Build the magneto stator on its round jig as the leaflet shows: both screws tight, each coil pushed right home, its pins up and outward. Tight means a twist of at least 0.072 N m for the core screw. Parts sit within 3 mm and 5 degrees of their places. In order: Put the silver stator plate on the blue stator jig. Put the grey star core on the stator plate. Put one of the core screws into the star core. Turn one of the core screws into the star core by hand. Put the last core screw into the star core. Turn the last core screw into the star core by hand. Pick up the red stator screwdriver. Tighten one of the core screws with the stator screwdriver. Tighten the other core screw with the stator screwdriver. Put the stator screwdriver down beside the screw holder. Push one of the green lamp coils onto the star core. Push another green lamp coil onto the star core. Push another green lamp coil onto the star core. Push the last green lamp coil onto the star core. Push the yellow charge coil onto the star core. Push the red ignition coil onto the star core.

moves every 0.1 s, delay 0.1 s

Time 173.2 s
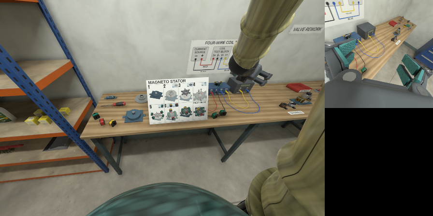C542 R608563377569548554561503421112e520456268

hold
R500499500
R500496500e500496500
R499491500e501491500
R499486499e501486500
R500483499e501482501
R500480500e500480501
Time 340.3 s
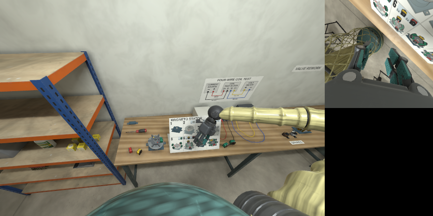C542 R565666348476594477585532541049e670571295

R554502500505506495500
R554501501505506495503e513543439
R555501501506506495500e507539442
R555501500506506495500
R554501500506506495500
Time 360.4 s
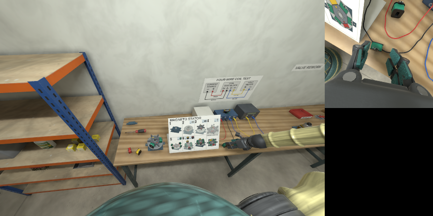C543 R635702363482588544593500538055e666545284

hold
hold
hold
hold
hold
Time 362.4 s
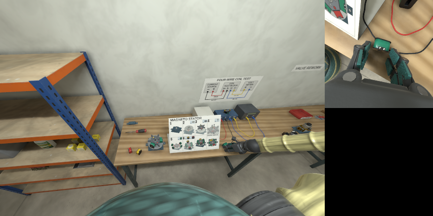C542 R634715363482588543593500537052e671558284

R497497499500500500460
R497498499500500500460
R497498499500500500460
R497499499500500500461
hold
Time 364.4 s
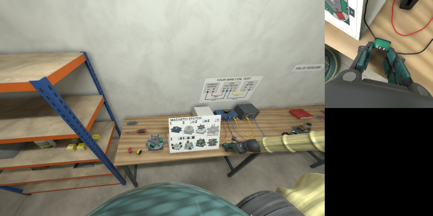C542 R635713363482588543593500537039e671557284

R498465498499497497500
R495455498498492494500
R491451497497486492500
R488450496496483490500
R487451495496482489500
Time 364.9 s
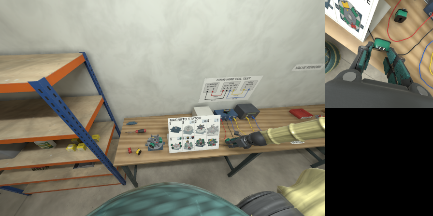C543 R632694362484590540588494548039e659533289

R486451495495481489500
R486451495495480490500
R486450496494480490500
R487449496494479490500
R487448496494478491500
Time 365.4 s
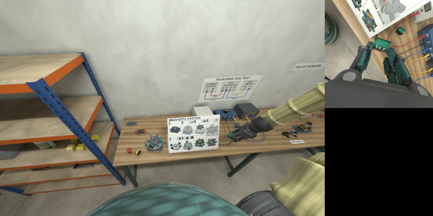C543 R625668359491596527563484576039e627498302

R489448495493478492500e447461500
R491448495492478492500e448465495
R494449497492477493500e450468491
R497451498492477494500e451470487
R496453498491477495500e455473482
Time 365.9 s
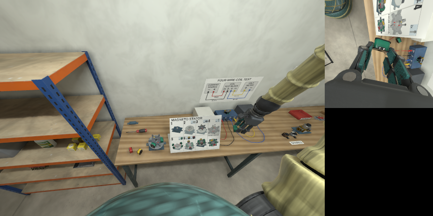C542 R624638358499599513524487596039e602474302

R487458497492477495500
R473468497494477495500
R462484497495477495500
R454502500497477496500
R451514502498477497500
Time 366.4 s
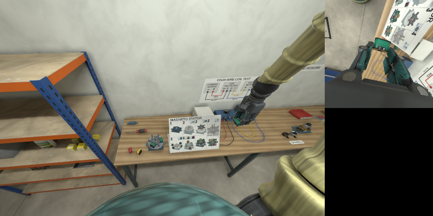C542 R612620356506600502480499598039e578463295

R451519502498477497500
R450518501498477497500
R447516501498477497500e472504516
R446515501497477497500e471506516
R447516500497477498500e465507516
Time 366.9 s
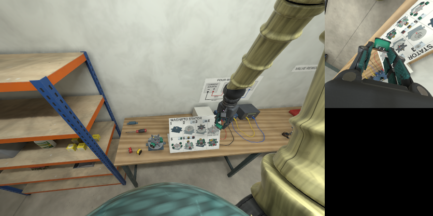C542 R585628357513599501441506580039e560464303

R449517501497477498500e462508515
R449516502497477497500e461510514
R448516501496477497500e460511513
R447516501496478497500e459513511
R448516502496478497500e460513509
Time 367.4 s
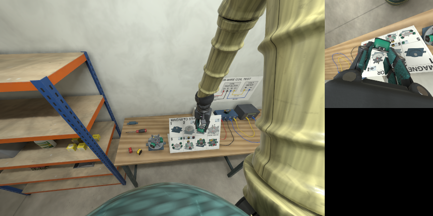C542 R557638357519598502413516547039e537470312

R449516502495477497500e461514508
R449516502495477498500
R448517501495478498500
R448517501495478497500
R449516502494478497500
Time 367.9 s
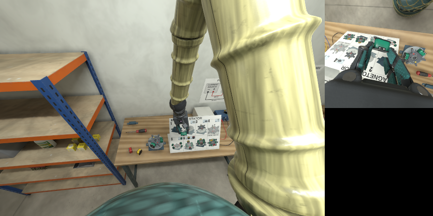C542 R528647358524597502403524506039e514478316

R449516502494478497500e477517509
R449516502494478497500e484517512
R449517501494478497500e485519514
R449517501493479497500e492521519
R449517501493479496500e498524525
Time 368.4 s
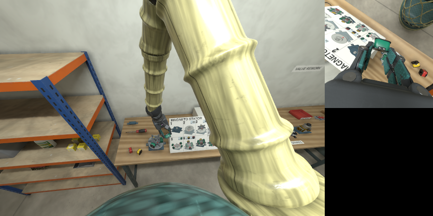C542 R500656359530595503412529463039e500488321

R449517502493478496500e500526527
R450518503492478497500e499530529
R453520503492479497500e499535531
R457525507492479497500e493540528
R465533512492479497500e493547530
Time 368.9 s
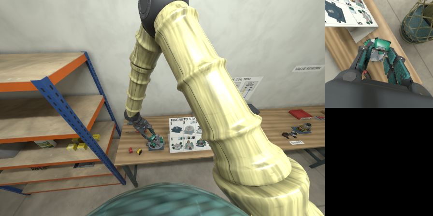C542 R473666360537593503437527427039e499504336

R472539516492479497500e499555535
R477543520491479497500e495557530
R480545521491479496500e489556522
R482543519491479496500e487553516
R487540514491479497500e490547512
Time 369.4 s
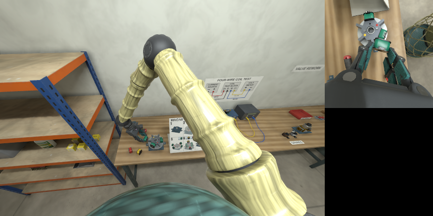C542 R457687369542591502472515405039e495533351

R496536509492480497500e493539509
R504528505493483497500e497529507
R506518502495488498500
R504509500497494499500
R501504499
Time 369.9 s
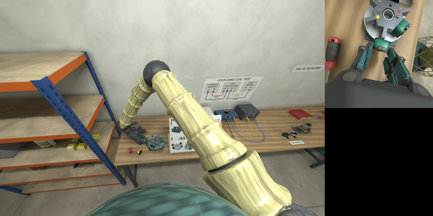C542 R455704373546589504505502400039e492552356

R500501500500499500500
hold
R501499500
hold
hold
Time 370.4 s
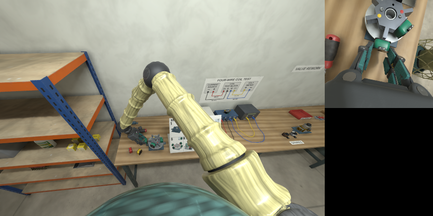C542 R455705374546588504508501400039e492553357

R500499500
hold
R501499500
hold
R500499500
hold
R501500499
R503500499
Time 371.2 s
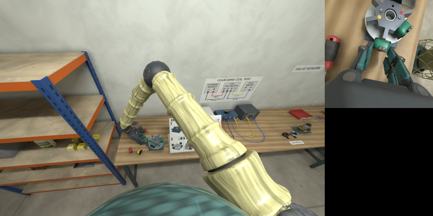C542 R456704374546588504508501400039e493553357

R505500499
R507500499499500501500
R507500499
R505499500
R502499499
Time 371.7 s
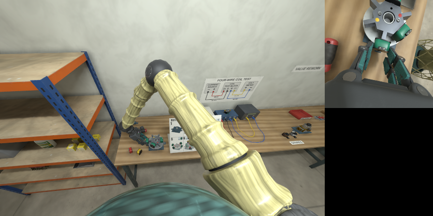C542 R458705373545589503508500400039e495551357

hold
hold
R502499500500500499500
R505499500
R508499500
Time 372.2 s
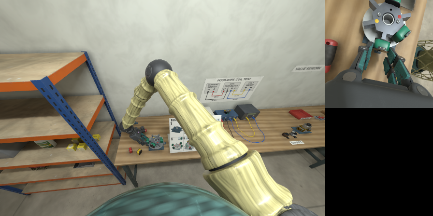C542 R459705373546589504508500400039e495551357

R511499500
R511499501
R510499501
R506499500
R504499500
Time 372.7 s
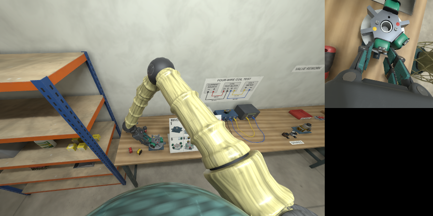C542 R464705374545589504508500400039e497550358

hold
R504499500
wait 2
R503499500
R502499500500500499510e501502501
R502499500500500499507e501502501
R501500500e501502501
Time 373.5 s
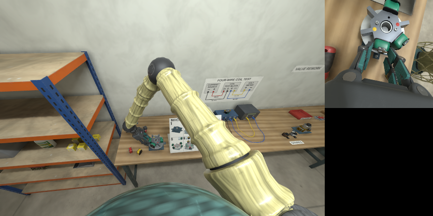C542 R465705374546589504508500400047e498550358

hold
hold
hold
hold
hold
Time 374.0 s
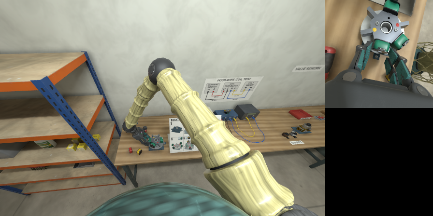C542 R465705374546589504508500400046e498550359

hold
hold
R499500499
hold
hold
hold
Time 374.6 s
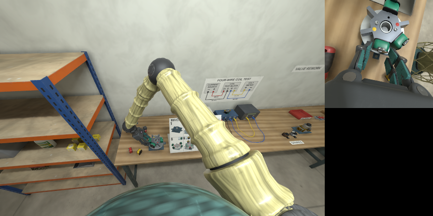C542 R464705374546589504508500400046e497550358

R499494500
R499486500
R501475502
R504468504500501501500
R514468512501503501500e523473501
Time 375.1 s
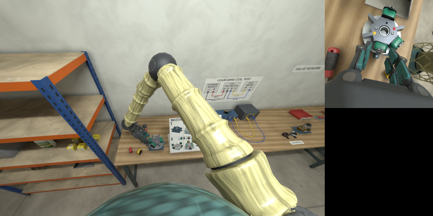C542 R464697374546589504508500400046e499545358

R525472520501506502500e532477505
R533477526501507502500e538480507
R538479530501508502500
R539480530501508502500
R538479530501508502500
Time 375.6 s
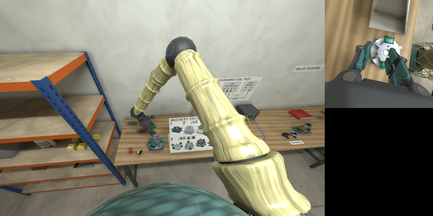C542 R480683387543590500496502400046e516533360

R538479530501508502500e542487504
R539480531501508502503e542489503
R539480531501508502500e540490501
R538480530501508502500e538492500
R538479531502508502500e537492499
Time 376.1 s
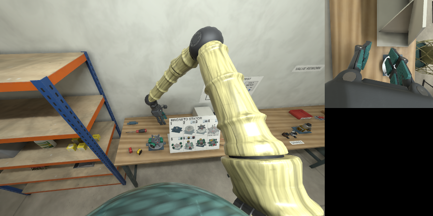C542 R501672404538592496481504402049e538526361

R538480530502508501500e535494499
R538480530501508501500
R539480531500508502500
R539480531501508502500
R539482528501509501500e529501497
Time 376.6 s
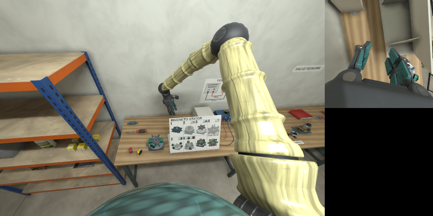C542 R523661421534594492466504406049e558523360

R539489521501508501500e529504498
R542499513501508501500e529505498
R544511503501508501500e528506499
R546520495500508501503e529509499
R546524492500508501503e529510498
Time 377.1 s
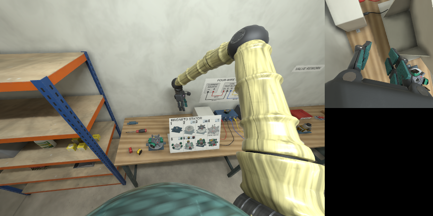C542 R546660428530595488451504413049e574525359

R547524491500509501500e529511497
R546523491500509501500e529512497
R546524491500508501500e529513496
R547524491501508501500e529514496
R546524491500508501500e528515496
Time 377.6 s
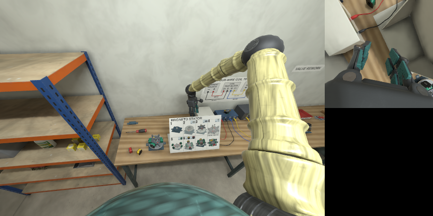C542 R572674424525595483437503422052e590531358

R546524491500508500500e527516496
R546524492500508500500
R547523492500509501500
R546523491500509501500
R546524491500508500500e526521493
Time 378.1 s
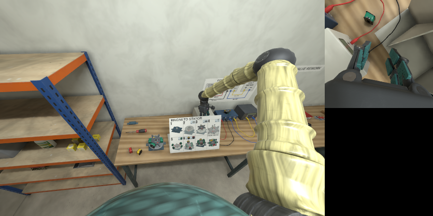C542 R598688419520596479425501433052e605541355

R546523492500508500500
R545523491499508500500
R540520492499507500503
R529516494500505500500
R518509497501503500500
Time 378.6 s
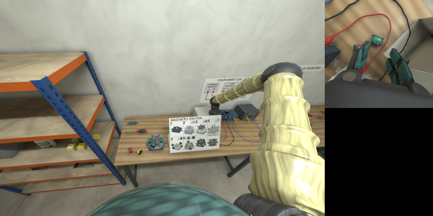C542 R621700415516595475417499445055e618552351

R508503498
hold
hold
hold
hold
hold
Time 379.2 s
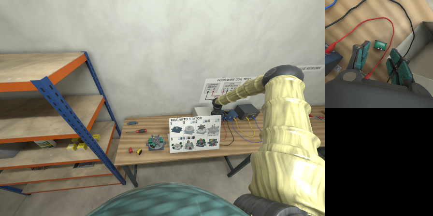C542 R625702414516596475416500446055e620555351

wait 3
R499499499
hold
hold
R499502499
R499507499
R499514498
R500520498e499516504
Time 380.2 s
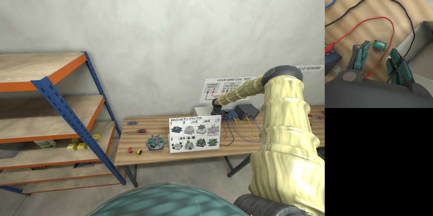C542 R625703414516596475416500446055e620555351

R500522498e500519504
R500520499
R499514499500500500500
R499509499
hold
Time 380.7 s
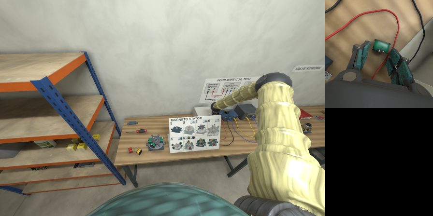C542 R625714413516596475416500446055e618564353

hold
R499499500500500500460
R499500500500500500460
R499499500500500500460
R500499500500500500490
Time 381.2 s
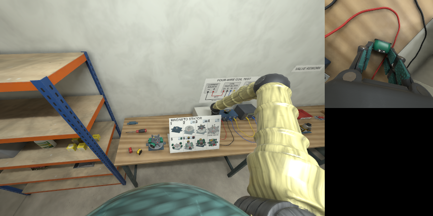C542 R625715414515596475416500446039e618565354

R500499499500500500490
R500499499500500499490
hold
R499499500500500500500
hold
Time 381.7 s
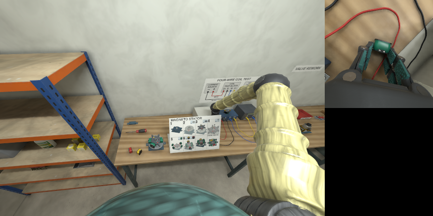C542 R625715414516595475416500446039e618565354

hold
hold
R499493500
R498486500
R497474500
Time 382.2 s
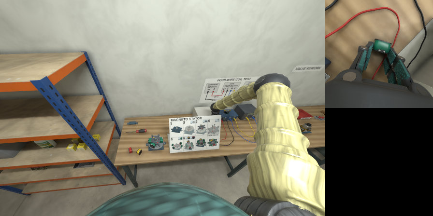C542 R625714414516595475416500446039e618564353

R494464501501501499500
R486457504501503497500e497468495
R477455506501505496500
R471455509502506495500
R468455509503506495500
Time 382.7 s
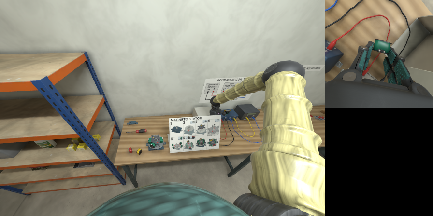C542 R619695415518596476414504450039e617548351

R466455510503506495500
R467454510503507495500e477467499
R467455510503507495500
R468456509503506496500
R467455510504506496500
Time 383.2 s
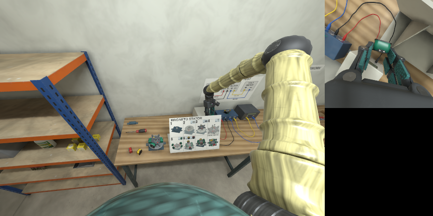C542 R602671421524595480409515461039e604529351

R467455510504507495500e474471496
R467455509503507495500
R468455510503506496500
R468456510504506496500
R467456510504506495500e472476493
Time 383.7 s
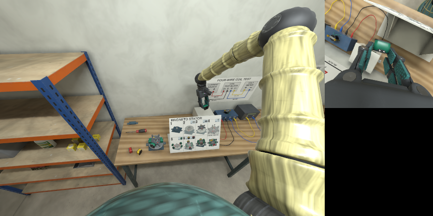C542 R584647426529594484407524474039e589512348

R466457509504506496500
R467461508504507496500
R467478503503507498500
R465499497502507501500
R465520491501507503500e489506507
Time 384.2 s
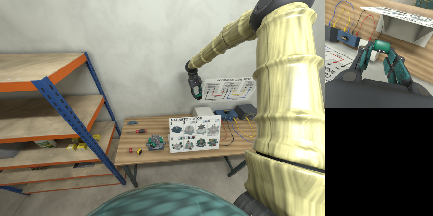C542 R566626431534593487406532488039e574502345

R464533487501507505500
R464540485500508506500
R464540485500508506500
R462539484500508506500
R462538484500508506500e493518512
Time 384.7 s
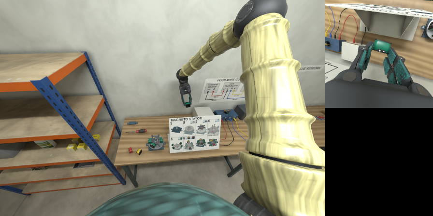C542 R547643424524596483403525502039e567508351

R464539484500508506500
R464540484500508506500
R464539485499507506500
R463539484499507506500
R463538484499508506500e491526513
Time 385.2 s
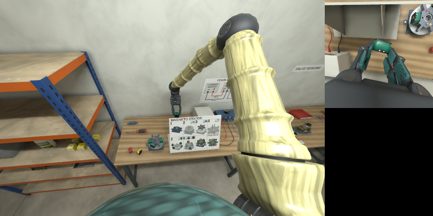C542 R526665415512597480402515516039e560519358

R464539484499508506500e491527513
R464539485499508506500e490529513
R464539485499508505500e489530513
R465539485498508505500e490532512
R468538485498508506500
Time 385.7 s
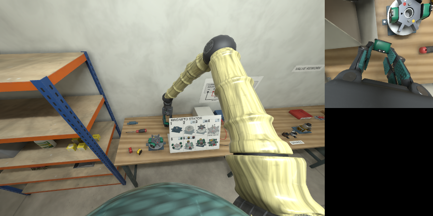C542 R506686407499597476405506531039e553534365

R477535487498508506500
R486530490498507505500
R493521493499505504500
R497513495499503502500
R498505497499502501500
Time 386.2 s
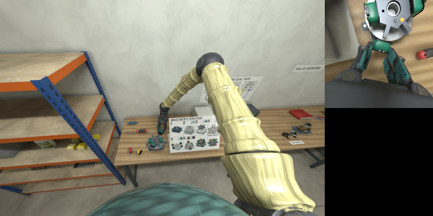C542 R495704401487596473410500543039e551549370

R499501499
hold
hold
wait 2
R501500500
hold
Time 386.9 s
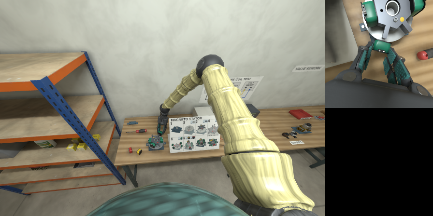C542 R495705400486595473410499544039e552550370

hold
hold
R499499499
R498498497
R496498494
R496498493
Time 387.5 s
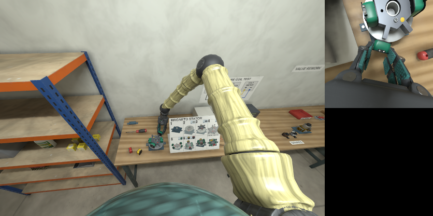C542 R495705400486595473410499544039e552550370

R497499494
R498499496
hold
hold
R499500497
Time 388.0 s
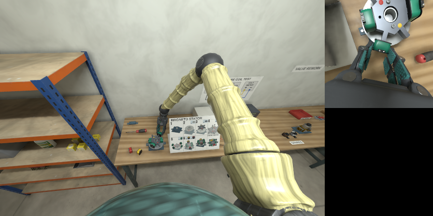C542 R494705397486595473410499544039e551549370

R498500495
R496499492
R495499490
R495499490
R496499491
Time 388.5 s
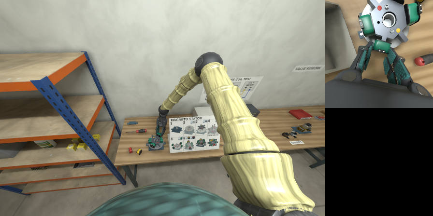C542 R492705394486595473410499544039e549548370

R497499494
R498499497
hold
hold
R499499498
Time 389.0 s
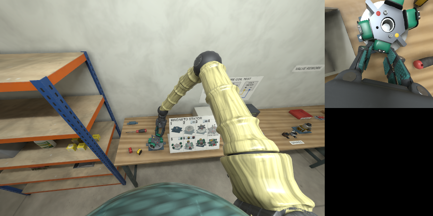C542 R491705392486595473410499544039e547546369

R500500499500500500510
R500500499500500500507
hold
hold
hold
hold
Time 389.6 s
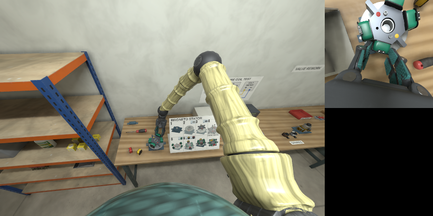C542 R491705392486595473410499544046e548547369

hold
R500493500
R500485500
R499472500500502500500e508478494
R497463497501506500500e507468490
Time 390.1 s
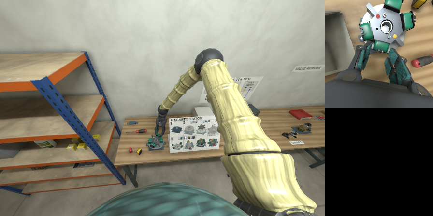C542 R491700392486595473410499544046e548544368

R491458490502515499500e497456484
R484458481503524498503e485450479
R476465474504530499500
R471475467504533500500
R468488462502535501500
